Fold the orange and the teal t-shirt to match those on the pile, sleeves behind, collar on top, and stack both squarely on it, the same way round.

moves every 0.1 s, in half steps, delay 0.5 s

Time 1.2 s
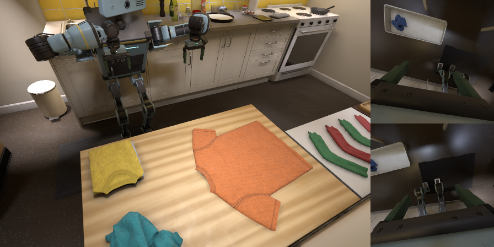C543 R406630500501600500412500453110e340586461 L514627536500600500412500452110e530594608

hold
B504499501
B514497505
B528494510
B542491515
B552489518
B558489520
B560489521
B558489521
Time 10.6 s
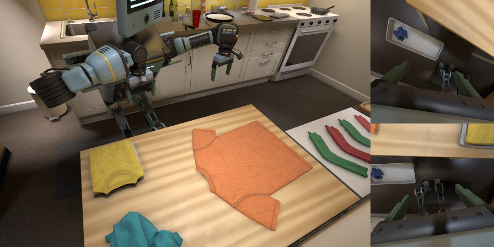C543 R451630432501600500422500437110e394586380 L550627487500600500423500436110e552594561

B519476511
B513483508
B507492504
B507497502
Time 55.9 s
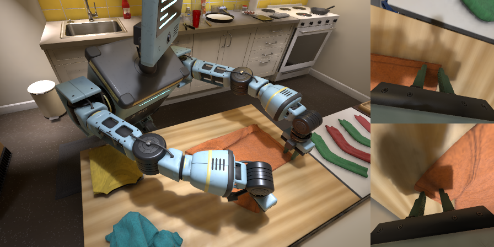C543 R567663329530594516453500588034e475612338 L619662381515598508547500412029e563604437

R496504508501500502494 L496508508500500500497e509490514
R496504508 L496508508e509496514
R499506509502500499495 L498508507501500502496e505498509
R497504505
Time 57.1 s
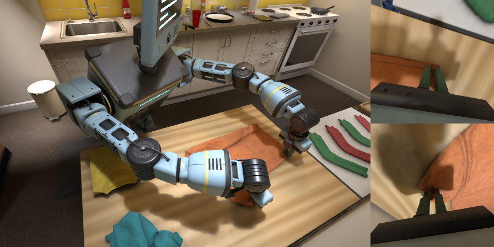C543 R566663331531594516453500588013e472612334 L618662383516598508547500412011e565601441

hold
L500508500500500500500
L500508500500500500490
hold
hold
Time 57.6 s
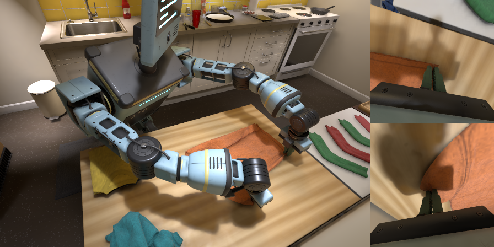C543 R566663332530594516453501588004e472611334 L618662383516598508547500412005e565601441

hold
hold
hold
hold
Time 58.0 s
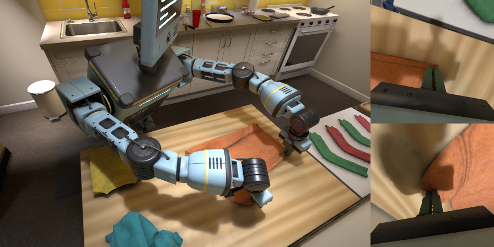C543 R565663332531594516453501588004e472611334 L618662383516598508547500412004e565601441

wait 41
R499496503 L499504503
R497484505499500503500 L499500503498500501500
R496474508 L497496505
R495470512499500503500 L497492505498500501500
R493468513496500501500 L498490507496502501500
R492466515496502501500 L495488506494502500500
R489468518494502502500 L496488508494500500500
R488468521494502502500 L496488508494500500500
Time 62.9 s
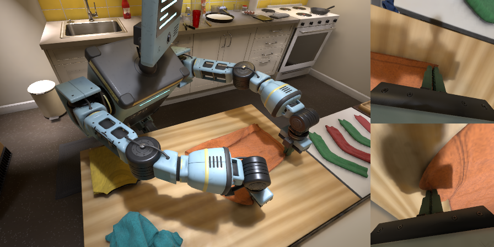C543 R565661332530594515453501588004e472610333 L617662384516598508547499412004e566600443

R488470523494502500500 L497490509494502500500
R487472525494502500500 L495490510491502499500
R484472528492502501500 L493492513491500499500
R481474533489502499500 L492492513489500497500
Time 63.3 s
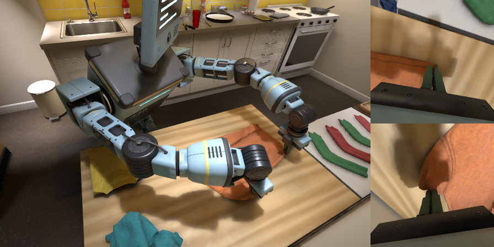C543 R564654335529595513454502589004e471606332 L617659385516599504546496411004e567598447

R479476540487502498500 L492492513486502496500
R476478543487504498500 L490494516484502497500
R475480546486504496500 L490494516482502497500
R473482548484504497500 L491494518482502495500
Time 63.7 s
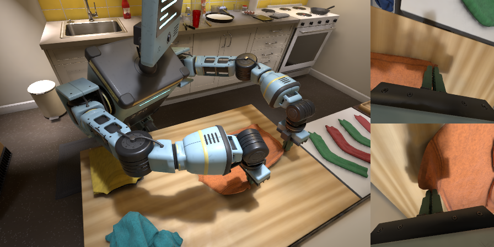C543 R561648340529595507455507589004e468601330 L616657387517599499545491411004e570596454

R473488548484504497500 L491498518482502495500
R475496548484504497500 L490498516482502495500
R477504545484504497500 L492500513484502497500
R476510543482504497500 L493502513484502497500
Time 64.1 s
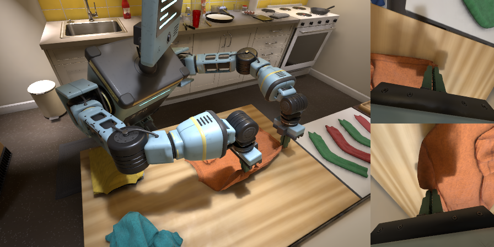C543 R556642349531595497458516589004e465595329 L614656390519597488544481412004e572593465

R477516541482504497500 L493506513484502497500
R479520540484504497500e514482523 L493506513485500499500
R480522538484504497500 L495506510485500499500e498504539
R481522533487504498500 L495506510487502498500
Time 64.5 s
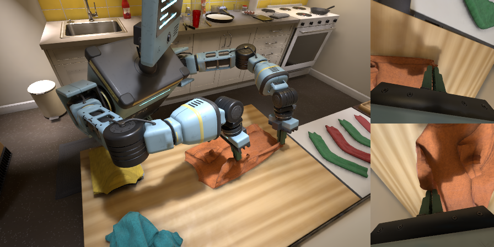C543 R551640359534593485461528588004e464589329 L612655394523594475542467415004e574593478

R484522530489502497500 L494506508489502497500
R487524525489502497500 L494506508489500497500
R488524521489502497500 L495506506491500499500
R490524520491502497500 L495506506491500499500
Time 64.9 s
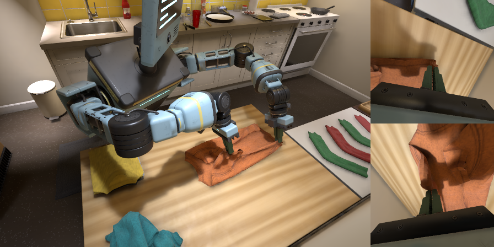C543 R546644368536589473465540585004e466586334 L611656396524590465541457419004e574595487

R491524518493502498500 L497506505491500499500
R492526515493500498500 L498506507494500500500
R493524511493500498500 L499506504494500500500
R494522508495502497500 L499506503
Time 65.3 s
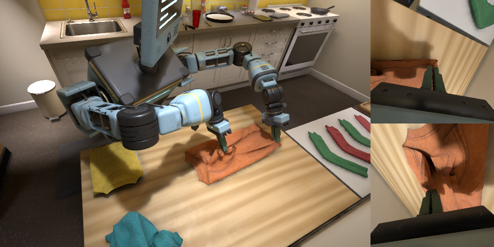C543 R543649374537586464467548581004e470584338 L610657398526586457539450423004e573596494

R496520508496502499500 L499506503496500499500
R498518507496500499500 L499504503496500499500
R497512505
hold
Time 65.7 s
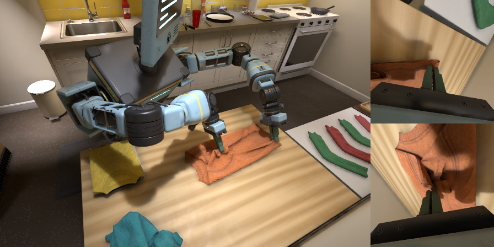C543 R541654378539582459469554578004e473585342 L609658399526584452538445426004e573598498

hold
hold
R499500503 L498500501
R496500508 L499500503
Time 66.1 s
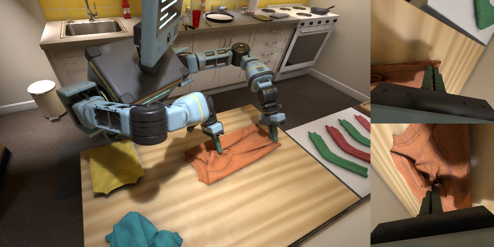C543 R540658380539581456470557577004e475587344 L609659400527582450538443427004e573600500

R495500512 L497500505
R493500513 L497500505
R493500513 L497500505
R495500510
hold
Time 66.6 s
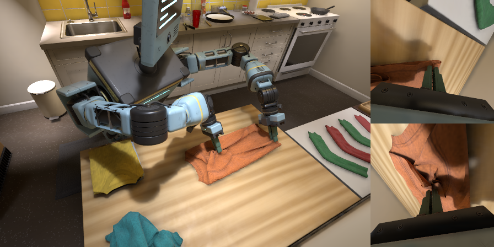C543 R540658380539581456470557577004e476587345 L608659400527582450538443427004e573600500

hold
hold
hold
hold
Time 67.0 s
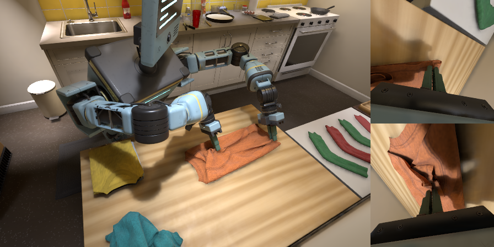C543 R538658383539581456470557577004e476587346 L608659401527582450538443427004e573600501

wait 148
R500500500500500500526 L501500502500500500526
hold
R500498500
hold
L498504501
R499498503 L499502503
R497494505 L497498505503502501500
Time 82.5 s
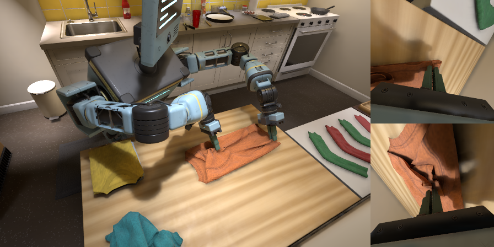C543 R538658383539581456470557577006e477587346 L608659401527582450538443427006e572600501

R493488513503496501500 L495492510504504501500
R491484518505494503500 L492486515505504503500
R488482516508492504500 L491482518506506505500
R490480514508490504500 L490480520508508504500
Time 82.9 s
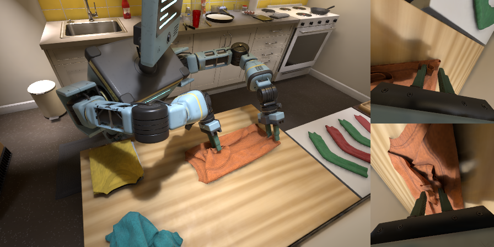C543 R538658383539581456470557577030e476587346 L608659401527582449538443428030e572600501

R492480507508488504500 L490480516508510504500
R494482500506488505500 L490482514507512502500
R496484493506486505500 L487482511509514501500
R495484491506482506508 L482480508509516503508
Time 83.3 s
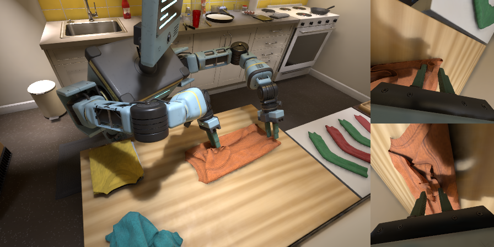C543 R537655386540582459467554577030e476586346 L607657403525584451537445425030e572599503

R493482485506480506500 L477478505509518503500
R493480483506478506500e468492466 L473480502509520501500e498482494
R491482480505476509500e466492465 L468480500511524501500
R491482478505472509500 L466480498511526501500
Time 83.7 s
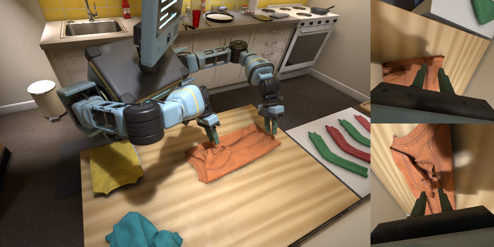C543 R535651387540585467459549576030e473584342 L604653407519587454532450419030e571598505

R492482475505472509500 L463480497510526499500
R492484473505472509500 L461480496512528498500
R490484474503470510500 L458482494512528498500
R489486472503470510500 L456484493512528498500
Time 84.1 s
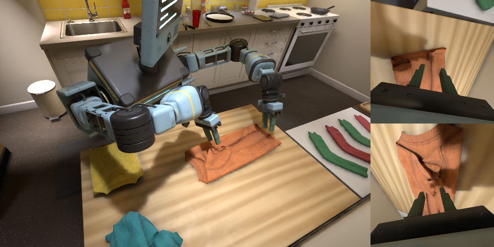C543 R534647384540588477445544571038e467583336 L599648408511590458521456412038e571596505

R491488471503470510500 L454486494510528497500e505502482
R492490473503470510500 L453488492510528497500
R492492475501472508500 L455492491510526497500
R494494475501472508500 L455494491510526497500
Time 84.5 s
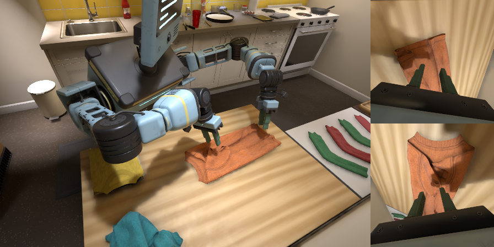C543 R532643378538592488428537559038e460584328 L591644407504593464502464407038e571593502

R495496477501474508500 L453496492510526497500
R495498478501474508500 L453500492510524497500
R496502480501474508500 L448500489509524495500
R495502478501476508500e492502494 L446502488507522496500
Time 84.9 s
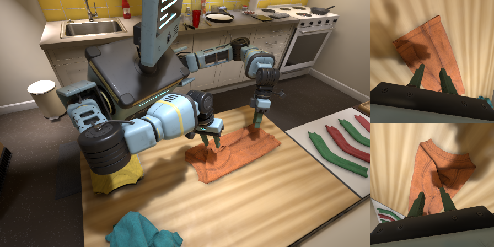C543 R530641372533594497415531542038e454586322 L581641405500596471482472406038e572592498

R495502478501476508500e494504495 L443502485507522496500
R498502480500476506500 L440502483507524496500e497480463
R498504480500476506500 L438504482507524496500
R495504478498476507500 L435504481506524494500
